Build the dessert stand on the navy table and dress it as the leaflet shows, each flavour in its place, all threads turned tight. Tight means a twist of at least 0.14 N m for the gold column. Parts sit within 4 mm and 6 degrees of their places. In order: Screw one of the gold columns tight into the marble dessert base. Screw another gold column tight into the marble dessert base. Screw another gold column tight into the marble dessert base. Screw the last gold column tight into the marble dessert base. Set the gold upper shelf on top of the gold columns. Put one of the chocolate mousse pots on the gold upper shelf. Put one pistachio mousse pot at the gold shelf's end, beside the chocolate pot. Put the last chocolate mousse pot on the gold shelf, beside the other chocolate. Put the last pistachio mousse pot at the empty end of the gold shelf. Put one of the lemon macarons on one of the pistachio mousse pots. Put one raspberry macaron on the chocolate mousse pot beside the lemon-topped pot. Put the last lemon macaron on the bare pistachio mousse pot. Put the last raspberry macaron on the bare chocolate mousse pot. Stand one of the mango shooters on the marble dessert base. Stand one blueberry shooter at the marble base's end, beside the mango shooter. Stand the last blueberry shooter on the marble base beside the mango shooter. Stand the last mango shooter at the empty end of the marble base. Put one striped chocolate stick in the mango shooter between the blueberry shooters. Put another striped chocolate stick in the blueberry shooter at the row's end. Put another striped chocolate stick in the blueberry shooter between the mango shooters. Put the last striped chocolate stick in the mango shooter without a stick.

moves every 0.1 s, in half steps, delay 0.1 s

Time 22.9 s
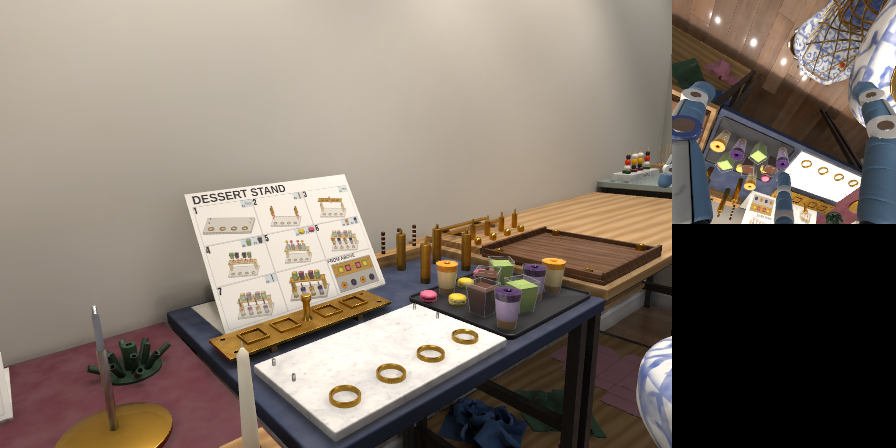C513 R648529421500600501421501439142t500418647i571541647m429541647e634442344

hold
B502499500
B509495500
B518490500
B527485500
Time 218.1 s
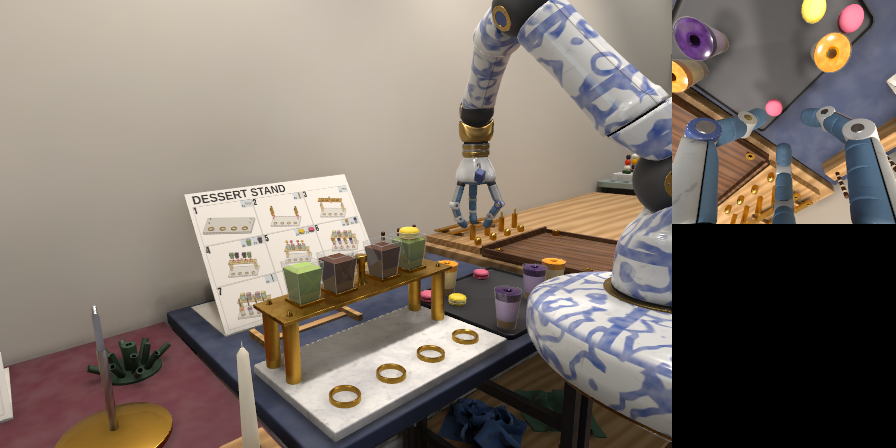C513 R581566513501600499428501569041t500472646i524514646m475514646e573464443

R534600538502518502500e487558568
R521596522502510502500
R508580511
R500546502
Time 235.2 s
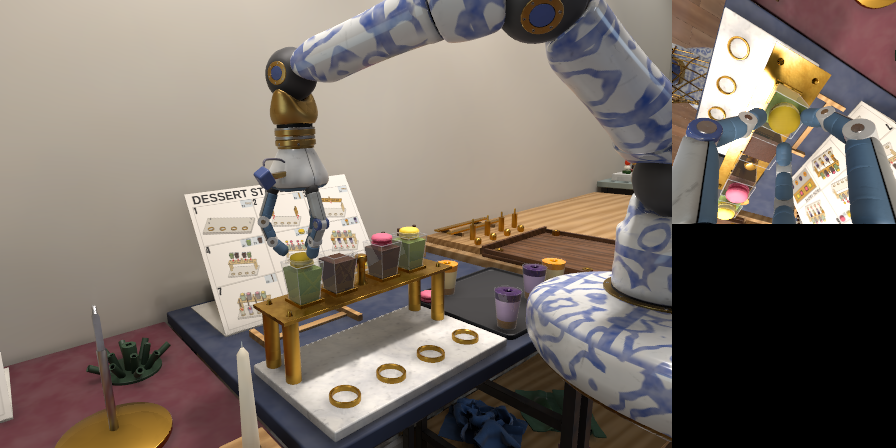C513 R485546419499600500441499581040t500472647i524514646m476514647e557471384

R539442543500522500500e524472509
R560454563500534498500e528470508
R571468575500546498500e527470513
R576482582500558498500e525474513
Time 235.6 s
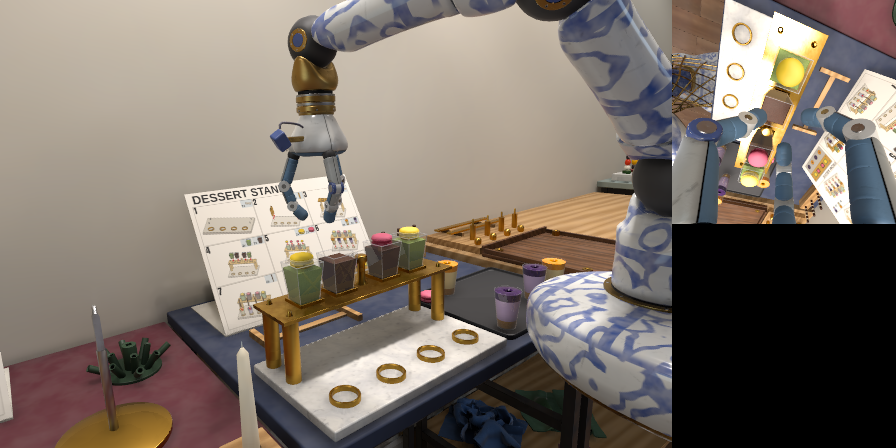C513 R494535429499600500458500591041t500472647i524514646m476514647e562465386

R579492584500566498500e519482512
R579500586502570498500e513488512
R579504584502572498500e505494513
R579510584502574498500e497500513
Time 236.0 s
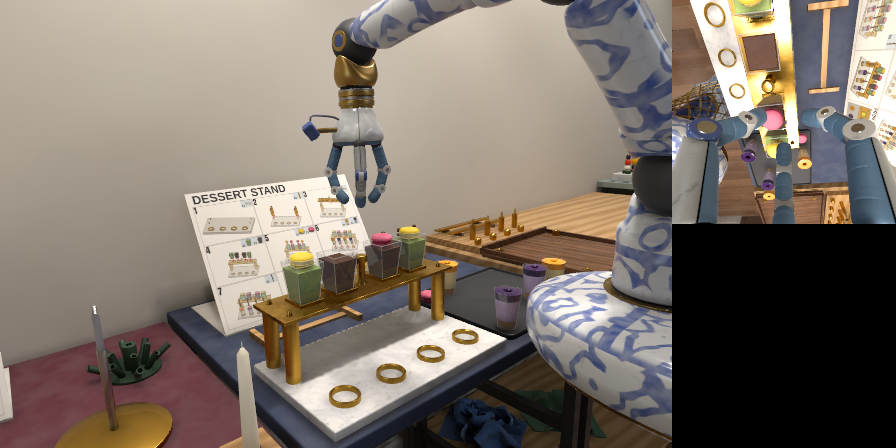C513 R510534447499600500504500600041t500472647i524514646m476514647e567460389

R579516584502574500500e489504517
R576524580502570500500e482510522
R573534579502568498500
R571548575502560498500
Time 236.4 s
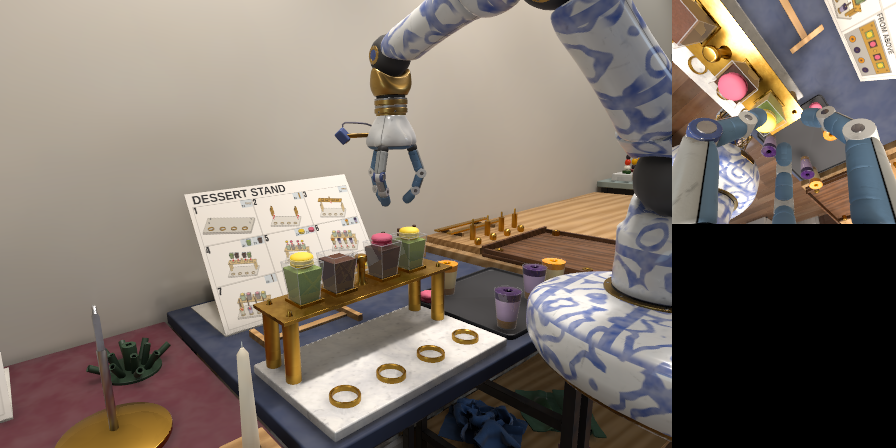C513 R528539466500600500559500581041t500472647i524514646m476514647e564462394

R566560572502552498500
R560572563502542500500
R552584555502534500500e462534545
R544594544502524500500e460540543
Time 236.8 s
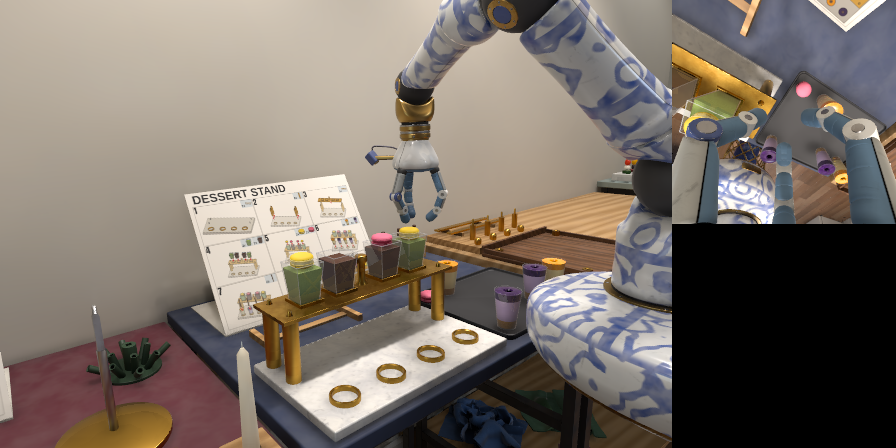C513 R540551478500600500580500560041t500472647i524514646m476514647e559465401

R534602536502516500500e462544545
R524608526502510500500e466546542
R515608515502506500500e469546539
R507598507e474542532
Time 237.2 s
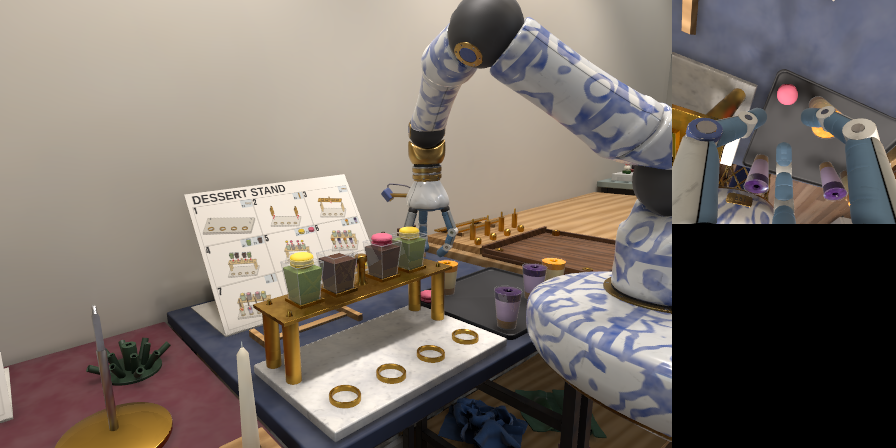C513 R546576486501600500587499550041t500472647i524514646m476514647e549477413

R505582503502500502500e479538525
R502548500500500502500
hold
hold
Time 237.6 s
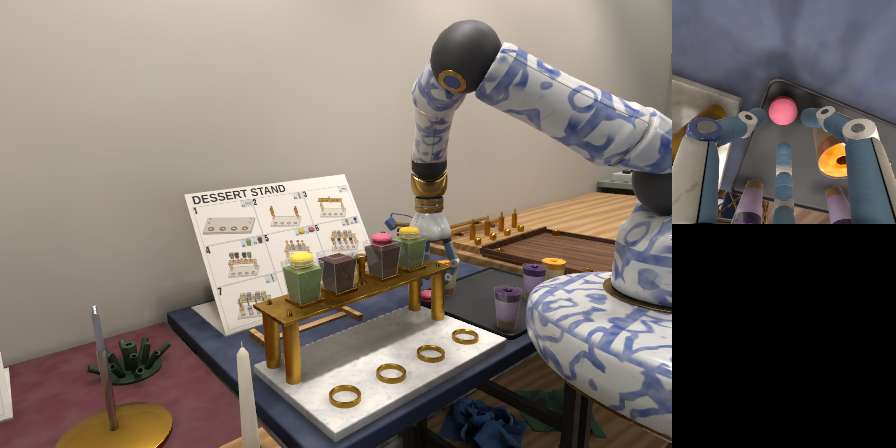C513 R547587486501600500587500549041t500472647i524514646m476514647e546482417

hold
R498500500
hold
R498510500t500496500i503502500m497502500
R498528500502498502500
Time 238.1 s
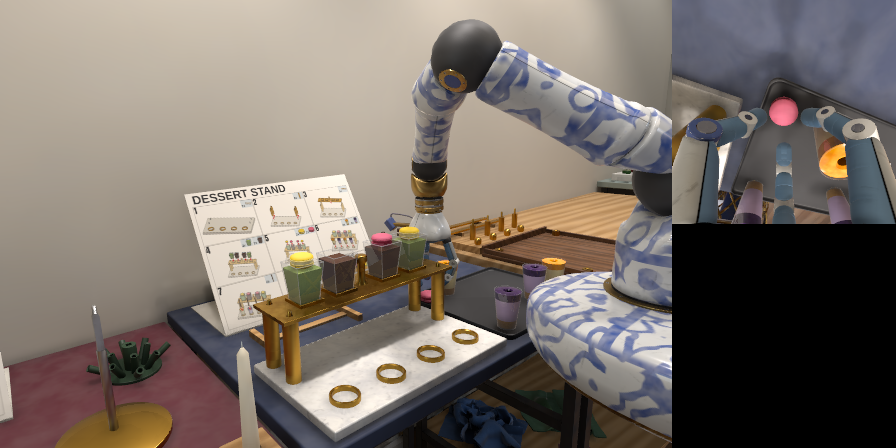C513 R547587486500600500587500549041t500472647i524514646m476514647e546482417

R498538500t500497500m497502500
R500534502
R500522502
R500510500
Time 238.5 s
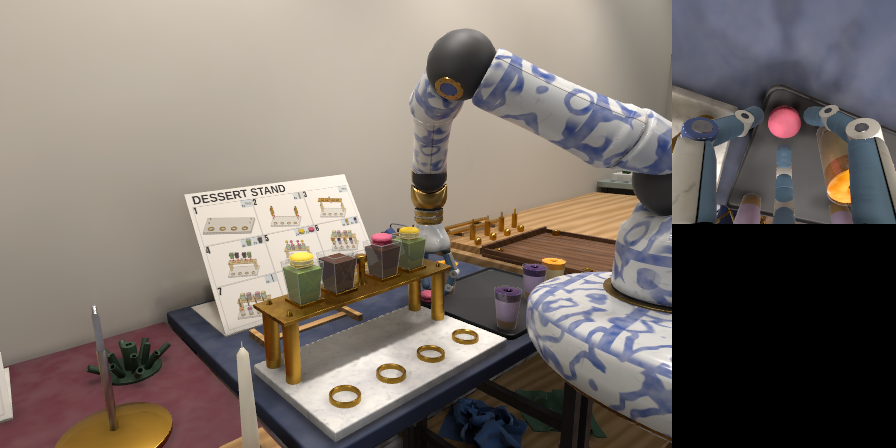C513 R546594486500600501587500550048t500468647i527516646m473516647e545485419

hold
hold
hold
Rt500506500i496497500m504497500
Rt500510500i492495500
